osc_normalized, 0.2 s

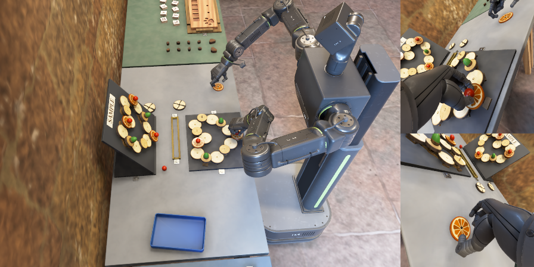R 404 -364 22, 0 0 -100, 86 51 0, 29, tips 13 11 91, 13 68 91, 5 36 63, -8 34 56, -18 33 50. L 360 -30 54, 0 0 -100, -87 49 -1, 9, tips 8 -26 103, 20 -47 105, 5 -49 105, -9 -36 47, -18 -35 43. Base. Camera 598 868 1259, -5 -60 -80, -100 7 1

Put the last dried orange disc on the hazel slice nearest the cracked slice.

[0.003, 0.000, -0.002, 0.000, 0.000, 0.000, 0.29, 0.000, 0.000, 0.000, 0.000, 0.000, 0.000, 0.000, 0.000, 0.000, 0.000, 0.000, 0.000, 0.000, 0.000, 0.000, 0.003, -0.001, -0.001, 0.000, 0.000, 0.000, 0.99, 0.000, 0.000, 0.000, 0.000, 0.000, 0.000, 0.000, 0.000, 0.000, 0.000, 0.000, 0.000, 0.000, 0.000, 0.000, 0.000, 0.000, 0.000]
